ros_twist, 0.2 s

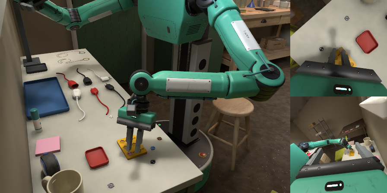R 625 -67 429, -17 98 -7, 94 14 -31, 110. L 581 396 41, 28 16 -95, 49 -87 0, 18. Camera 898 854 527, -55 -69 -48, -79 62 1

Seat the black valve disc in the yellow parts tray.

right_twist: {linear: {x: 0.000, y: 0.000, z: 0.000}, angular: {x: 0.00, y: 0.00, z: 0.00}}
right_gripper: {position: 0.110}
left_twist: {linear: {x: -0.045, y: 0.078, z: 0.027}, angular: {x: -0.01, y: -0.01, z: -1.02}}
left_gripper: {position: 0.024}
